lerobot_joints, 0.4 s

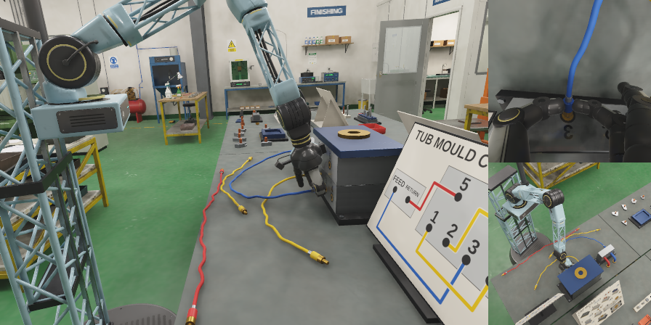R joints -1 58 -19 107 -85 -18 2, 743 -155 51, 31 0 -95, 18 98 6, 10, tips 0 -20 157, 30 95 176, 0 14 160, -30 93 177. Torso joints 701. Camera 259 -1000 457, 26 92 -30, 96 -29 -5
{"j1.pos": -1.0, "j2.pos": 57.5, "j3.pos": -19.3, "j4.pos": 106.9, "j5.pos": -85.4, "j6.pos": -18.2, "j7.pos": 2.0, "grip.pos": 6, "thumb_x.pos": 0.0, "thumb_y.pos": -19.6, "thumb_z.pos": 156.7, "index_x.pos": 30.3, "index_y.pos": 94.6, "index_z.pos": 176.1, "middle_x.pos": 0.0, "middle_y.pos": 13.5, "middle_z.pos": 159.9, "ring_x.pos": -30.3, "ring_y.pos": 93.4, "ring_z.pos": 176.7, "t1.pos": 700.8}

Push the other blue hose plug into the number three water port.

{"j1.pos": -3.5, "j2.pos": 58.0, "j3.pos": -21.5, "j4.pos": 109.9, "j5.pos": -66.6, "j6.pos": -20.4, "j7.pos": -13.1, "grip.pos": 8, "thumb_x.pos": 0.0, "thumb_y.pos": -21.8, "thumb_z.pos": 156.0, "index_x.pos": 30.3, "index_y.pos": 94.7, "index_z.pos": 176.0, "middle_x.pos": 0.0, "middle_y.pos": 14.5, "middle_z.pos": 159.9, "ring_x.pos": -30.3, "ring_y.pos": 93.6, "ring_z.pos": 176.2, "t1.pos": 700.7}
